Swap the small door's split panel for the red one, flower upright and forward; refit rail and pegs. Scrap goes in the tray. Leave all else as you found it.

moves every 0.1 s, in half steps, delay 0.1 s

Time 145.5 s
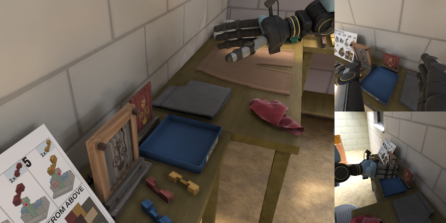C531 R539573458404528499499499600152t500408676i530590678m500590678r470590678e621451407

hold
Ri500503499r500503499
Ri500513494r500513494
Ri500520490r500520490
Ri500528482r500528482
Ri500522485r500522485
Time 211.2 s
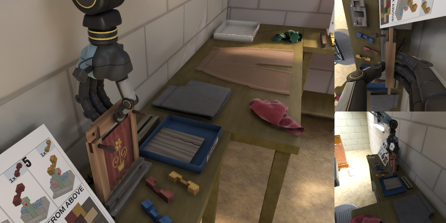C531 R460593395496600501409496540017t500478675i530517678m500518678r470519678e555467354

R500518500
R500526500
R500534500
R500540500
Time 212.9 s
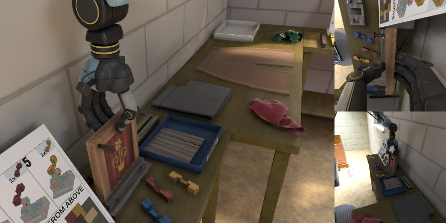C531 R460600395496600501409496540017t500478675i530518678m500518678r470519678e552469354

Ri500501500m500501500r500501500
Rt500500499
Rt500500499i500501500m500501500r500501500
Rt500498500i500503500m500503500r500503500
Rt500498500m500503500
Rt500498500
hold
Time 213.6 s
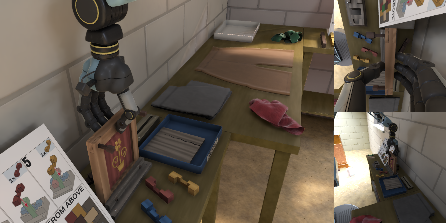C531 R460600395496600501409496540024t500475675i530521678m500521678r470522677e552469354

R500498500i500502500m500502500r500501500
R500482500t500499501i500503500m500503500r500502500
R502464501i500499500m500498500r500499500
R502452501t500502501i500495500m500495500r500496500
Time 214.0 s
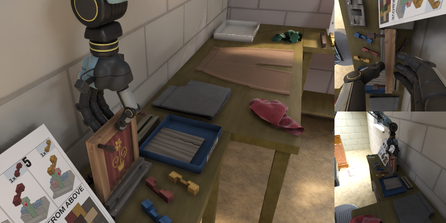C531 R460598395496600501409496540028t500473675i530523678m500524678r470524678e552469354

R504450501500504500500t500503501i500495500m500495500
R512466503499516502500t500504500i500496500m500495500e521488491
R522486505497526501500t500504500r500496500
R527498502497532503500t500505500m500498500
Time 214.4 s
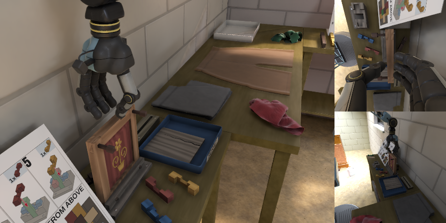C531 R463589396495600501414496550019t500476676i530518678m500518678r470520678e559465353

R530502506497536503500t500502499r500500501
R530502506499536504500t500509497i500495498m500495498r500497499
R528504505499536504500t500502500i500499500m500501500r500499500
R528504505497536503500t500504499i500498499m500498499r500497499
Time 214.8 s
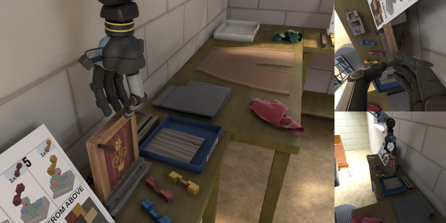C531 R468590396493600501428494569011t500481674i530516677m500516677r470518678e562463352

R530502506497536503500t500497502i500502501m500502501r500500501
R530502506499536504500t500499501
R529502503499536504500
R528502505497536503500
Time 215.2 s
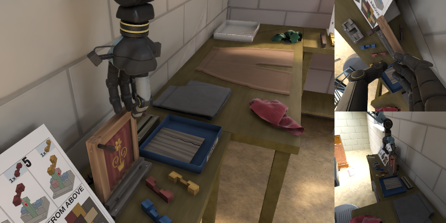C531 R475590398490599501453494588013t500481675i530517678m500517678r470517678e569460351

R528504505497536503500
R530504506497536503500
R529502503499536504500e519492486
R528502505499534504500e519494484
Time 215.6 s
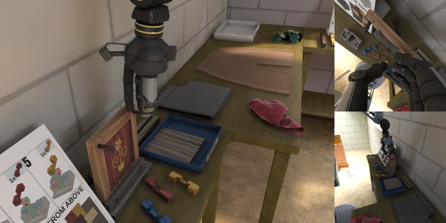C531 R482591399488599502479495598013t500481676i530517678m500517678r470517678e573458349

R529504503497534503500
R528502505497536503500
R528502505499536504500
R524512503499536504500
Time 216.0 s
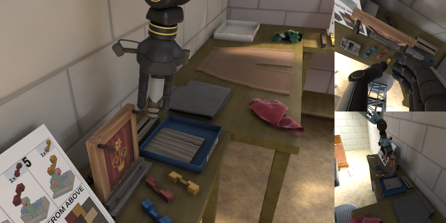C531 R487591400486599503503497600013t500481676i530517678m500517678r470517678e577457348

R516522502499536504500
R508536501497534503500
R502542501497530503500
R501536503499524502500
